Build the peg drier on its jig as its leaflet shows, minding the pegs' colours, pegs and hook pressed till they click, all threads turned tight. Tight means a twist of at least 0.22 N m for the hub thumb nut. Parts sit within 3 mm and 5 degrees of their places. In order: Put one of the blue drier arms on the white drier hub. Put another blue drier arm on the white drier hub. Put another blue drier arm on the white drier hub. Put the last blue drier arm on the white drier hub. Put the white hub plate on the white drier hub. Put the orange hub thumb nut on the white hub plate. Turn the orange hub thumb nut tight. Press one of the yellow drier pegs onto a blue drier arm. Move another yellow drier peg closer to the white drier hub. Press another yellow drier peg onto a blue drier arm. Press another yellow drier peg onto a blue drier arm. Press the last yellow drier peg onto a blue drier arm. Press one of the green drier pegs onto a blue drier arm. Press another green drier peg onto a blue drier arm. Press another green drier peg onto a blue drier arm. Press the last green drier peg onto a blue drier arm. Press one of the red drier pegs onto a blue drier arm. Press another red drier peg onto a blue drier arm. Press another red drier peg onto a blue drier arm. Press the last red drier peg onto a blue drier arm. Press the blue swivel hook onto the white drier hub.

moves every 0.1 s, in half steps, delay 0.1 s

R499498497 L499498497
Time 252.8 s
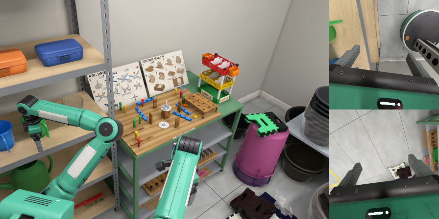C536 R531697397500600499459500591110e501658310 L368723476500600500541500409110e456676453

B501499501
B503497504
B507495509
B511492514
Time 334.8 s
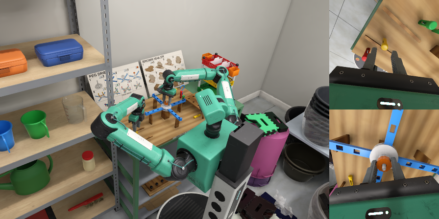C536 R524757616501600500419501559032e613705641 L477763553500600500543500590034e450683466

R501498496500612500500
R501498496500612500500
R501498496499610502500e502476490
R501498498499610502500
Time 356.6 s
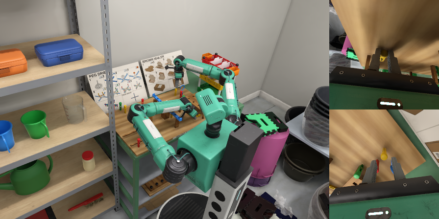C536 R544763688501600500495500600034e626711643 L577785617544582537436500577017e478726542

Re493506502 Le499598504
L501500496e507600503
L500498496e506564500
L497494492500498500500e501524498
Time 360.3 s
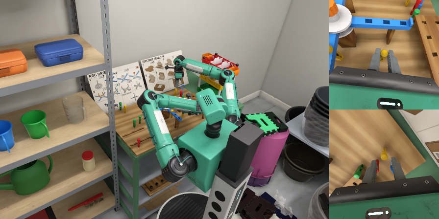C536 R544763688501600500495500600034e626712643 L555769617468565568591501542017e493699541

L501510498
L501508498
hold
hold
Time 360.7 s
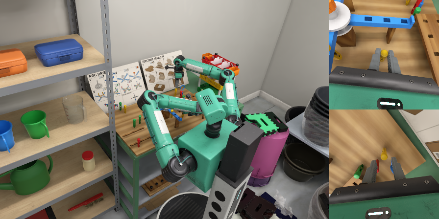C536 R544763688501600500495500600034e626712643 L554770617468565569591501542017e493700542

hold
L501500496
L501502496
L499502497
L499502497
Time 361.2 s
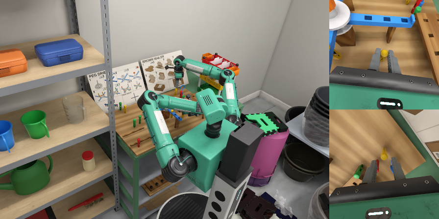C536 R544763688501600500495500600034e626712643 L555771617468565569591501542017e494700542

hold
L501502498
hold
L501498498
hold
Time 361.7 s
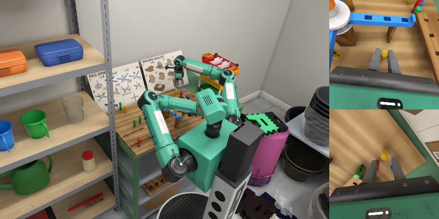C536 R544763688501600500495500600034e626712643 L555771617468565569591501542017e494700542

hold
hold
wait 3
L499498497502500501519
hold
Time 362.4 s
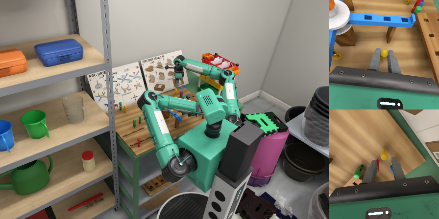C536 R544763688501600500495500600034e626712643 L555771617468565569591501542018e494700542

hold
hold
L501496496
L505488487
L511478478
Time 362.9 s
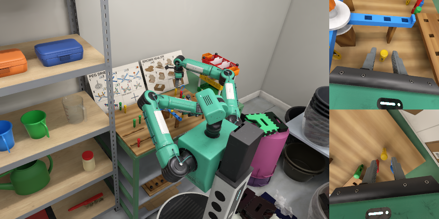C536 R544763688501600500495500600034e626712643 L554771617468565569591501542036e494700542

L514464469
L515456467
L509470478
hold
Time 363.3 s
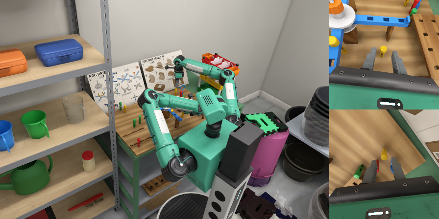C536 R544763688501600500495500600034e626712643 L557764611468565569591501542036e494695540

hold
hold
R499514497500498500500
R499530497
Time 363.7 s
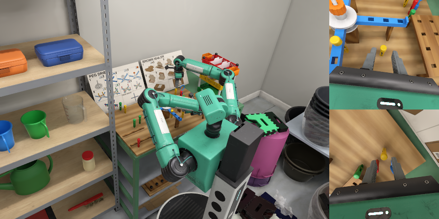C536 R544763688501600500495500600034e626712643 L557763611468565569591501542036e494695540

R501532498502498501500
R501524496
R501514496 L501496496
R499508497
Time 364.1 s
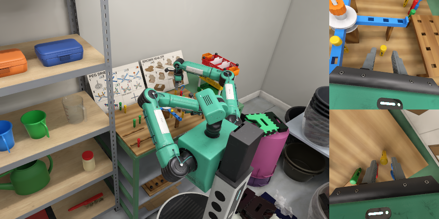C536 R544769688500600501493500600034e627714644 L557763611468565569591501542036e494695540

hold
R499500497500500500466
hold
R501498496
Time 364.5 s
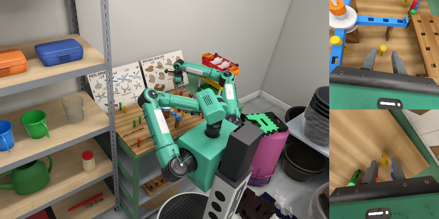C536 R544771688500600501493500600026e627715644 L557763611468565569591501542036e494695540

hold
R501494496 L497496497501500498497
R498480493 L483488487498496493500
R494462487500502500500 L466478478495490485500
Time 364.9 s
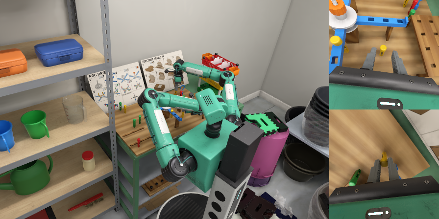C536 R544770688500600500493500600018e627714644 L557763611468565569591500542033e492695539

R484456468500508500500 L445466466492484477500
R474458449500512500500 L429460457489480472500
R466460433500516500500 L420468452489476468500
R459460422500518500500e482472491 L416480451489472468500
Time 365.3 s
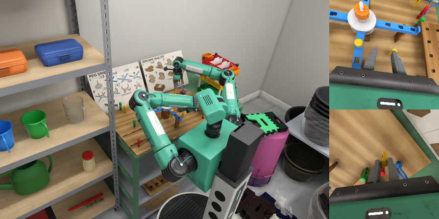C536 R541763682500600501498499600018e626712643 L546757605471573562585490552033e480695531

R458462415498518499500e478468489 L414490450486470469500
R458460415497520501500 L413496447486470471500
R457460417499520502500 L413498447484468470500
R458462415500520500500 L413498447483466472500
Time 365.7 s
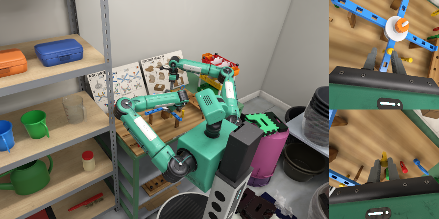C536 R531754663500600500515500599018e621704641 L525754593479586547565477572033e457701514

R458462415500520500500 L411498447482466474500
R458460415500520500500e461468485 L411496447483466476500
R458460415498520499500e458464482 L412496445483464478500
R459464418498518499500e456466481 L414496445480464479500
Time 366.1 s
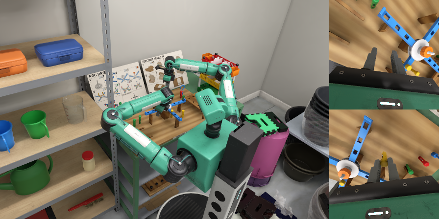C536 R521746645500600500530499596018e613696637 L506754582487594530539477589033e446706498

R466472431500516500500e462474483 L413496447480464479500
R473484447500512500500 L413496447479462481500
R483500466499508502500 L415496448478464485500
R492514482 L421496450479466488500
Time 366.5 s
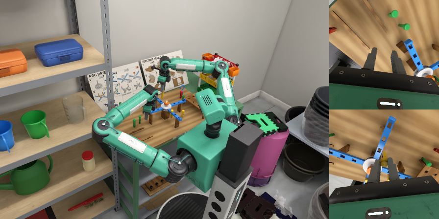C536 R515741633501600500539499592018e608692635 L490753572494599515513486598033e440709487

R498512493 L438496461483472489500
R501504498 L457496473488480493500e496498477
L478496485494490498500e500496489
hold
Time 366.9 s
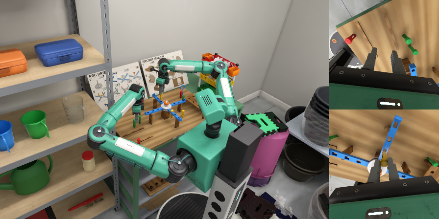C536 R513744631500600500541500591018e607693635 L476753563501600501492499600033e438711478

L503500499499500502500
R503498499
hold
R503504499500502500500 L501498498
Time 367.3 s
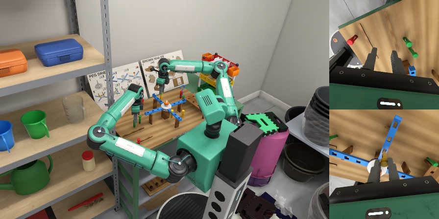C536 R514744631500600500541500591018e607693635 L475753563500600501490499600033e438711478

R503508499
R502514501500502500500
R501518498
R501518498
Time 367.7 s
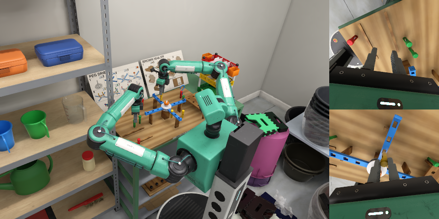C536 R514746631500600500542500591018e607694635 L475753563500600501491499600033e438711478

R501516498
R501510498
hold
hold
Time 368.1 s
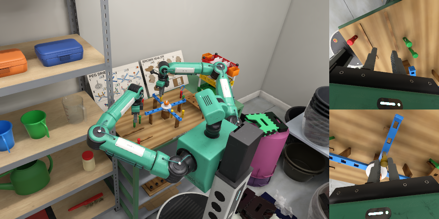C536 R514749631500600500542500591018e607695636 L475753563500600501491499600033e438711478

hold
R501522498
R501544498
R503548499e493514506
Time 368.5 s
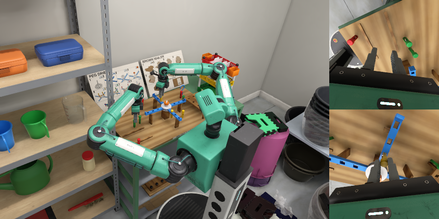C536 R514753631500600500542500591018e607696636 L475753563500600501491499600033e438711478

R503540499
R501532498
R501528498
R501518498
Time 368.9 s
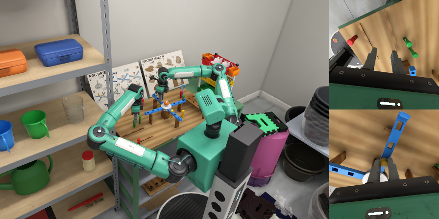C536 R514761631500600500542500591018e607699638 L475753563500600501491499600033e438711478

R503518499
hold
hold
R503508499
R503500499499500497510
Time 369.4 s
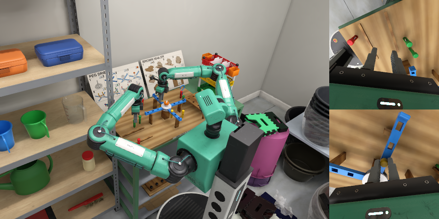C536 R514761631499600500542500591018e607699638 L475753563500600501491499600033e438711478

R503498499
hold
hold
R501492496500500500506
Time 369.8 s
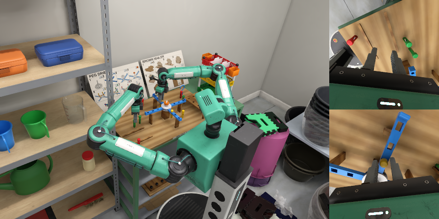C536 R514761631501600500542500591028e607699638 L475753563500600501491499600033e438711478

R499478497
R494464498500496500500
R481468495502486501500
R462480492502474501500
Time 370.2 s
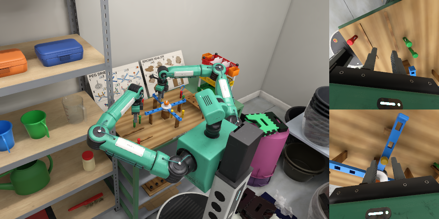C536 R513757631501600500541500591034e606698637 L475753563500600501491499600033e438711478

R438496489500460500500
R418508485500446500500
R406514483500438500500
R401512483500436500500e398520471
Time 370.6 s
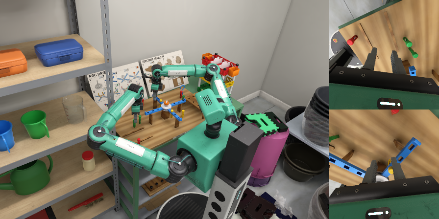C536 R500755629500600500513500599034e594699635 L475753563500600501491499600033e438711478

R401512483502436501500
R401512483502436501500
R401514483502434501500
R401514483501434503500
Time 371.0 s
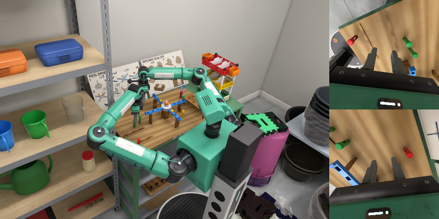C536 R479758626501600500465500594034e572704628 L475753563500600501491499600033e438711478

R405514485501436503500
R411512487500440500500
R429510490502452501500
R452506492502468501500
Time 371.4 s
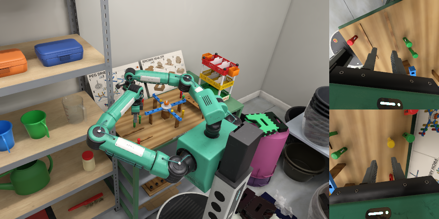C536 R455762622501600500423501564034e547714611 L475753563500600501491499600033e438711478

R477500498501484503500
hold
R504498501
hold
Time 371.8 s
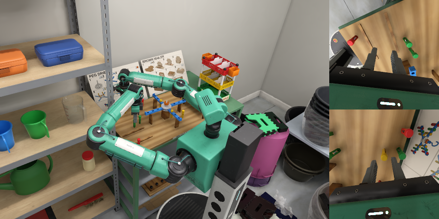C536 R450763621500600500417500555034e543715607 L474753563500600501491499600033e438711478

hold
hold
R504498500
R506498500
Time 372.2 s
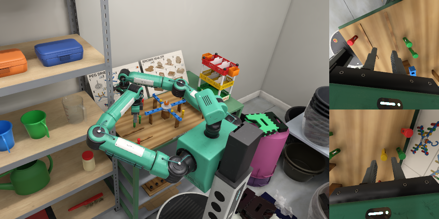C536 R450763621500600500417500555034e543715607 L474753563500600501491499600033e438711477

hold
hold
hold
R504516500500498500500
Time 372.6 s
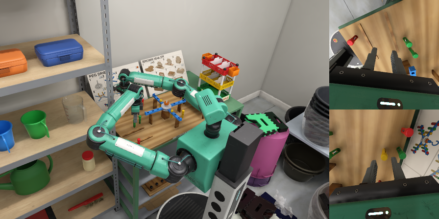C536 R451763621500600500417500555034e543715607 L474753563500600501491499600033e438711477

R504532500
R504532501
R504522500
R504514500
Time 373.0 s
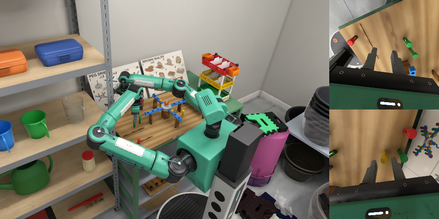C536 R451768622500600500416500555034e544717609 L474753563500600501491499600033e438711477

R504510500
hold
R503502499
R503500499500500500466
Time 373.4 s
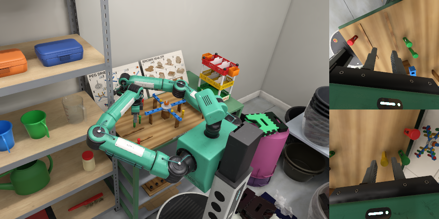C536 R451771622500600500416500555034e544719610 L475753563500600501491499600033e438711477

hold
hold
hold
R504494500
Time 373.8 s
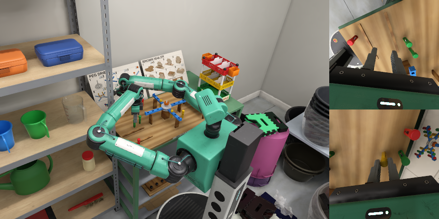C536 R451771621500600500416500555017e544719610 L474753563500600501491499600033e438711477

R509478499500502500500
R517460496500504500500
R538452489499510502500
R564456484499518502500
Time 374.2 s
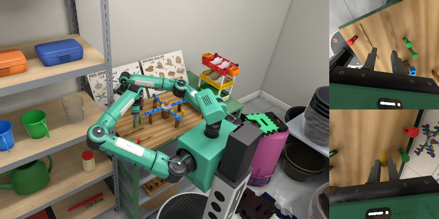C536 R452767621500600501417500556017e545716610 L474753563500600501491499600033e438711477

R584456481500526500500e575456555
R595456477498530499500e582450549
R598454474498530499500e586454544
R598456474498530499500
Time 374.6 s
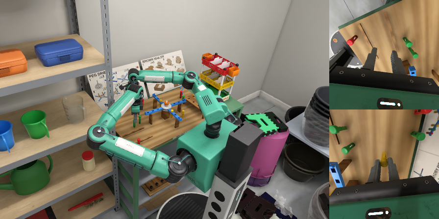C536 R468758617500600501428499569017e562706622 L475753563500600501491499600033e438711477

R599456476498530499500
R599456476498530499500
R598456474499532497500
R596458475499530497500
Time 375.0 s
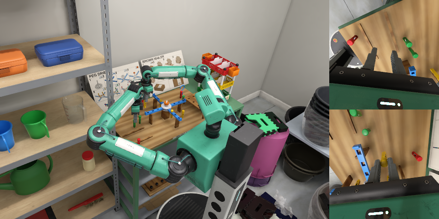C536 R489749612499600500445499584017e581698629 L475753563500600501491499600033e438711477

R584464477498526499500
R567476481498522499500e554480506
R543498489501514498500
R524514494501508498500
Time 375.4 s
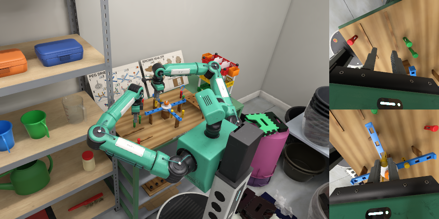C536 R508741607500600500464500593017e598691632 L475753563500600501491499600033e438711477

R510514497
hold
R503498497
hold
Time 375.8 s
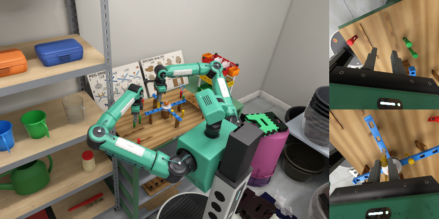C536 R509744607501600500466500594017e599692633 L475753563500600501491499600033e438711478

hold
hold
R500498500
hold
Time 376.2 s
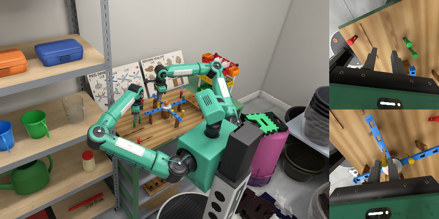C536 R509744607500600500466500594017e599692633 L475753563500600501491499600033e438711478

hold
hold
R499504497
R497510497500502500500
R498516499
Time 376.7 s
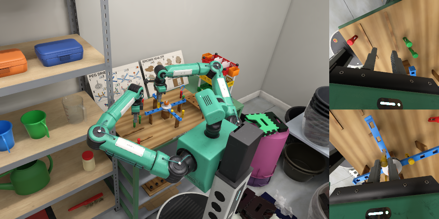C536 R509744606501600500466500594017e598692633 L475753563500600501491499600033e438711478

R502518501
R503518499
R503518499
hold
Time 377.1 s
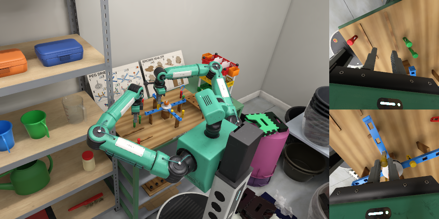C536 R509748606501600500467500594017e598694633 L475753563500600501491499600033e438711478

hold
R501498498
hold
R503502499
R503520499
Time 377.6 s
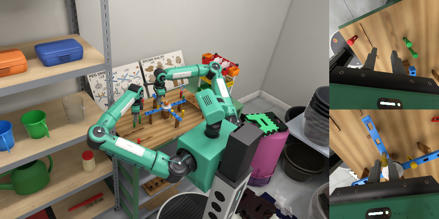C536 R509750607501600500467500594017e598695634 L475753563500600501491499600033e438711478

R501540498
R500548500
R501542498
R503534499e496512505
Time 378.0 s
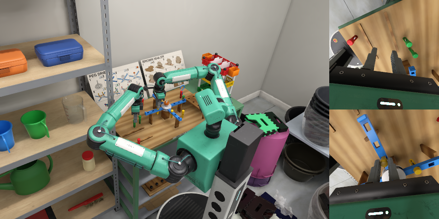C536 R509758607501600500467500594017e597698635 L475753563500600501491499600033e438711478

R503528499
R503520499
hold
hold
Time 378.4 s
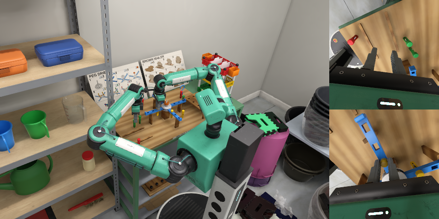C536 R509761606500600501467499594018e597699636 L475753563500600501491499600033e438711478

hold
R503508499
R503500499500500500511
R503498499
hold
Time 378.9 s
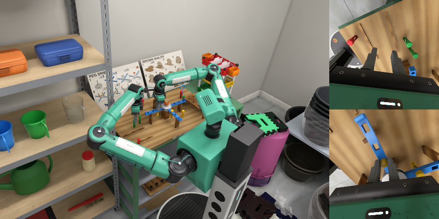C536 R509761607500600500467500594025e597699636 L475753563500600501491499600033e438711478

hold
R503494499500502500506 L502498501500502500500
R503476499 L499506513500514500500
R508456501 L496514528500530500500
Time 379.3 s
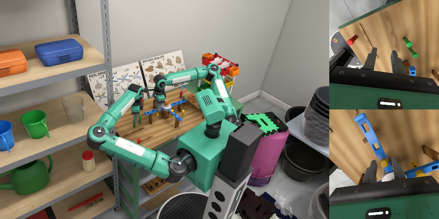C536 R509761607500600500467500594034e597699636 L475753563500600501491499600033e438711478

R528442504 L493522545499548502500
R548438510500504500500 L491526557499560502500
R565450514500506500500e561484502 L491528563499564502500
R577468517500506500500e573492505 L491528561501562503500
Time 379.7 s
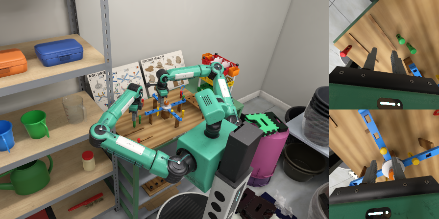C536 R514750608500600500469500595034e603695635 L473757572501600500524500597033e438715486

R585488518500506500500 L495522547502550501500
R589504519500506500500 L494514532502536501500
R585528518500506500500 L496504516502518501500
R581548518500506500500
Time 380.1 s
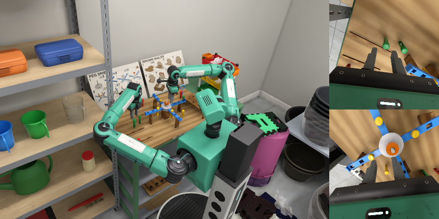C536 R532747612499600500473500596034e622696637 L471762583501600500558499581033e440719495

R579560518499508497500 L501500498
R573560515499508497500e569542505 L501500498500500500500
R558548512e558532501
R540530507500502500500
